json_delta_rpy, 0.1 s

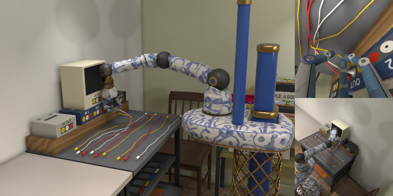R 667 21 94, 5 -24 -97, 100 -5 6, 17, tips 0 -34 147, 8 2 145, -7 2 145. Base. Camera -211 1549 608, 38 -89 -25, -92 -39 -2

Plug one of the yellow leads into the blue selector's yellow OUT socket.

{"arm": {"position": {"x": 1.7, "y": 0.0, "z": 0.1}, "grip": 0.01}}
